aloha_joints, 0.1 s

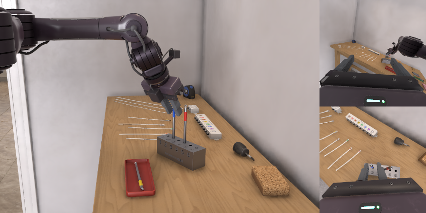R joints 91 -18 89 104 66 -23 48, 498 -540 144, 44 -35 -83, -63 -78 0, 24. L joints 11 35 9 136 -60 0 -100, 452 71 330, 49 -87 -7, -84 -50 20, 110. Torso joints 724. Camera -453 -520 409, 97 2 -26, 2 -100 0
[0.189, 0.605, 0.149, 2.371, -1.046, 0.002, -1.752, 1.00, 1.584, -0.309, 1.554, 1.808, 1.159, -0.408, 0.838, 0.22, 0.724]

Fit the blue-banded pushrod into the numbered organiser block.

[0.188, 0.606, 0.150, 2.371, -1.046, 0.003, -1.753, 1.00, 1.578, -0.310, 1.558, 1.803, 1.150, -0.412, 0.848, 0.22, 0.724]
